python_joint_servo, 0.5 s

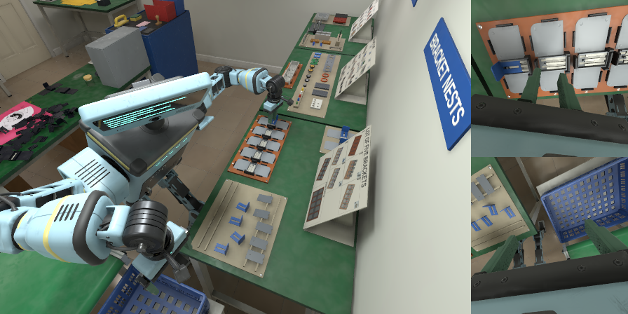R joints 4 136 41 99 131 -88 35, 469 -312 311, 0 0 -100, 0 -100 0, 110. L joints 141 106 -102 114 -92 100 0, 317 567 105, 0 1 -100, -15 -99 -1, 28. Torso joints 366. Base. Camera 729 -397 923, -39 56 -73, 84 54 -3
right.servo_j([0.068, 2.376, 0.709, 1.725, 2.279, -1.541, 0.606])
right.gripper.move(0.110)
left.servo_j([2.453, 1.855, -1.776, 1.993, -1.611, 1.741, -0.004])
left.gripper.move(0.028)
torso.move(0.366)
base.move(0.000, 0.000, 0.000)

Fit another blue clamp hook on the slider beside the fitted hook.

left.servo_j([2.359, 1.654, -1.778, 2.216, -1.549, 1.633, 0.089])
